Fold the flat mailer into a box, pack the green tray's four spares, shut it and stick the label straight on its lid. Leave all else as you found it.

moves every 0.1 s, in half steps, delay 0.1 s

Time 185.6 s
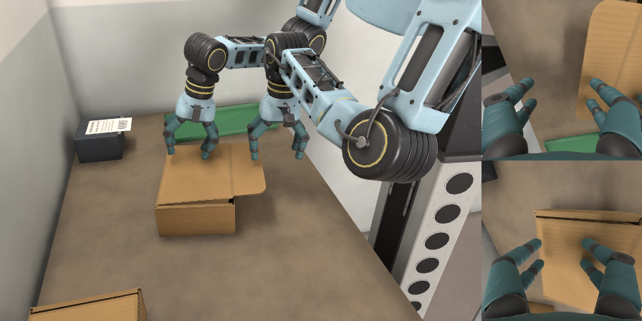C534 R472610432476597498597524509057t518463631i519537631m481537631r481463631e541566486 L521609427496600499401496491081t519549631i519452631m481452631r481548631e552564357

R411466455500506506500 L502534488500506492500
R386474467500504510500m500499500 L504536492502504490500
R378492482498502512500e427446453 L504536498502502486500
R380516491498500512500e431442455 L500540500502500484500e504504512
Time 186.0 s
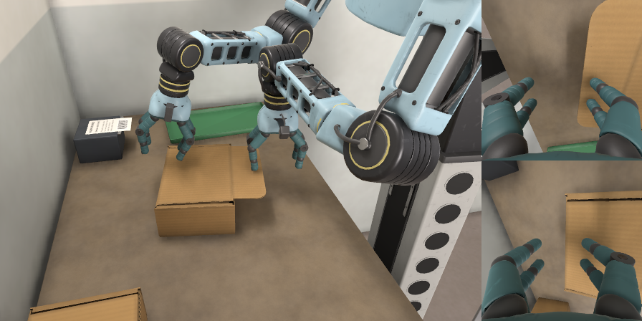C534 R457606425474596499596526506057t518463631i519537631m481537631r481463631e530560477 L521615425501600500400501494081t519549631i519452631m481452631r481549631e552564356

R408544497 L496540500500500482500
R446570497 L490540500500500482500
R482570500 L486536500500500484500
R504552502 L486528500500500488500r500502500
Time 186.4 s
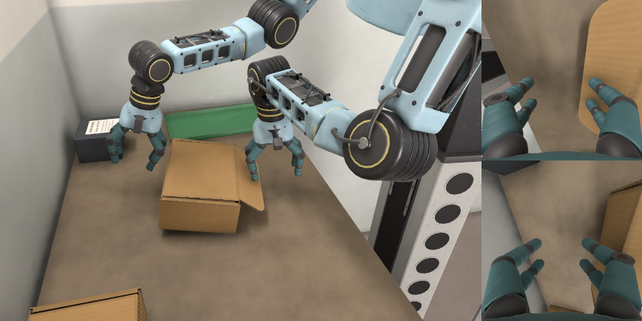C534 R443613424470596498595530506057t518463631i519537631m481537631r481463631e521551471 L521621425510599500401510494079t519547631i519452631m481452631r481547631e552565358

R512526502 L496522500500500490500t500503500r500503500
L514516502
R508504502500500502500 L530510502r500504500
L540502502500500498500t500503500
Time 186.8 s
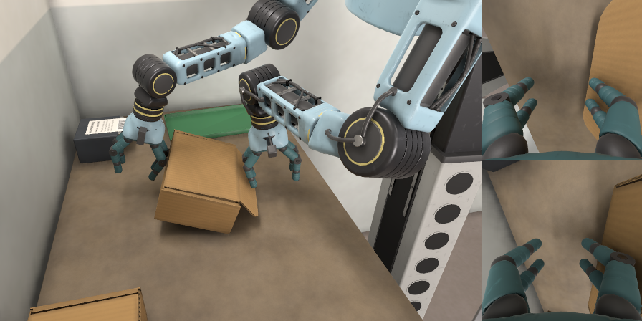C534 R444618424470595498595530506057t518463631i519537631m481537631r481463631e521552470 L521624425516599501401516494080t519548631i519452631m481452631r481547631e551565359

L532502500500500512500
Rm500501500 L514508500498500536500t500502499r500503499
Ri500501501 L496512500497500554500
L482508500497500558500
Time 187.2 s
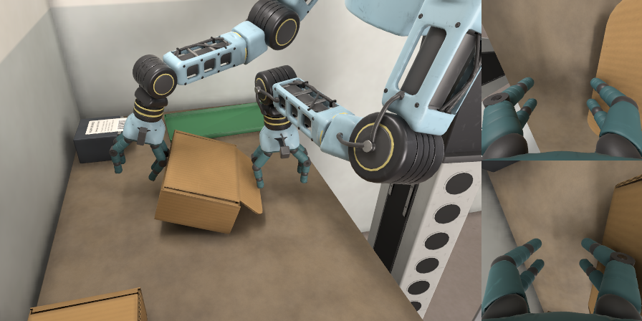C534 R444618424470595498595530506057t518463631i519536631m481536631r481463631e521552470 L525626425505600500400505494082t519549631i519452631m481452631r481549631e555565357

L472494500499500548500t500501500
L464480500500500534500r500503500
L458466499t500501500
Rm500503500 L454458499
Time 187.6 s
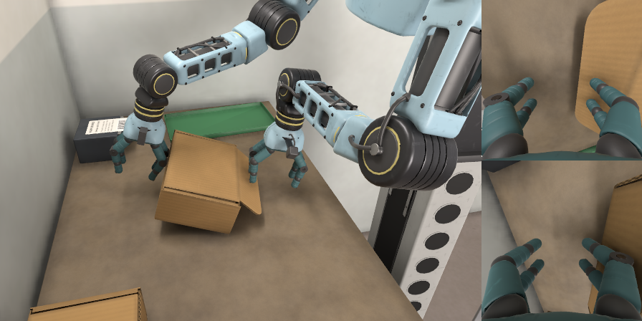C534 R444618424470595498595531506058t518463631i519537632m481536631r481463631e521552470 L520624425479598499402479494080t519548631i519452631m481452631r481548631e557565354

Ri500500499 L450458497500500498500r500504500
Rm500503499 L448462497500500492500r500505500
Ri500500499 L446474497500500490500t500503500
L442486497r500508499
